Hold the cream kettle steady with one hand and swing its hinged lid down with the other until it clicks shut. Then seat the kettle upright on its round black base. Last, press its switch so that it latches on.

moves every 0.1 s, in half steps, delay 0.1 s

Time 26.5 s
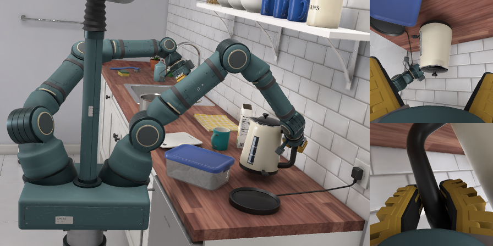C517 R628643667529564571415483550023e551558616 L523605701562576479535497593087e421578668

R523486417505484507500
R512480418505482507500
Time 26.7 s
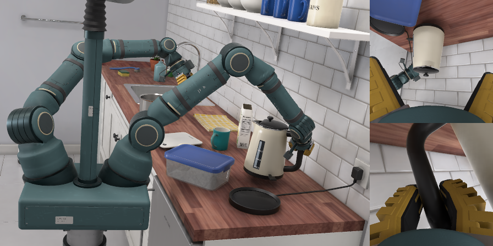C517 R631642659525564573412483545023e553559614 L523605701562576479535497593087e421578668

R496480418505482507500
R484480420505482507500
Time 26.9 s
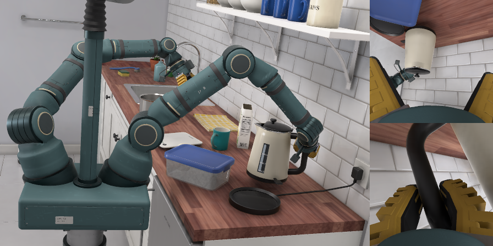C517 R632641652521563574410484540023e553560613 L523605701562576479535497593087e421578668

R471482420505482507500
R461488425505482507500
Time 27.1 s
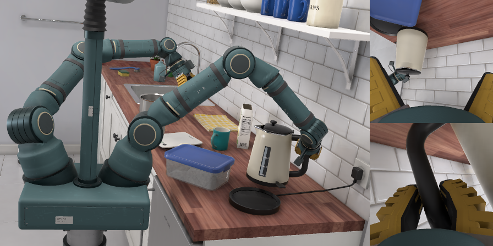C517 R629640642516563576407485532023e553559609 L523605701562576479535497593087e421578668

R455494430505484507500
R455498435505484507500
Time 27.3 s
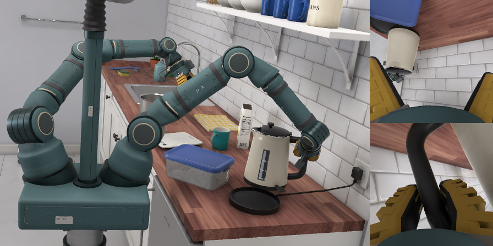C517 R626639636512562577405485527023e553559608 L523605701562576479535497593087e421578668

R459498446503488508500
R467498459502490510500
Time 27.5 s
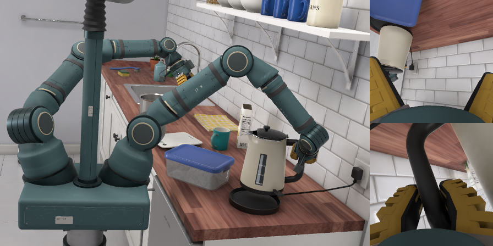C517 R621640628508561579403486521023e552558605 L523605701562576479535497593087e421578668

R475496474502494510500
R485494484
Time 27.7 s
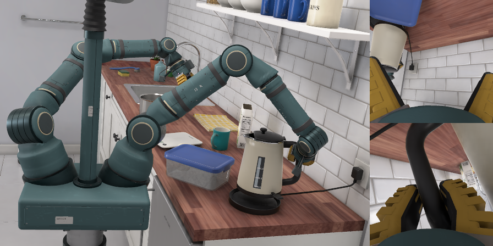C517 R618640625506561579403486518023e552558604 L523605701562576479535497593087e421578668

R492492494
R497490497501500511500
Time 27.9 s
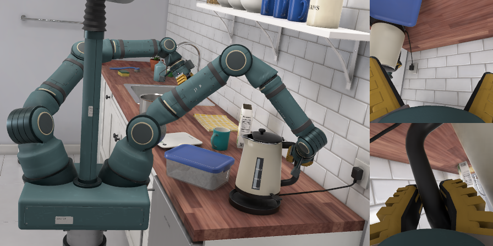C517 R618640624506561579403486518023e551557604 L523605701562576479535497593087e421578668

hold
R497494497499500510500
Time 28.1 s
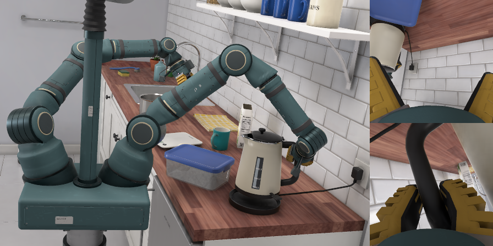C517 R618640624505561579403485518023e551557604 L523605701562576479535497593087e421578668

hold
R497494497498500512500
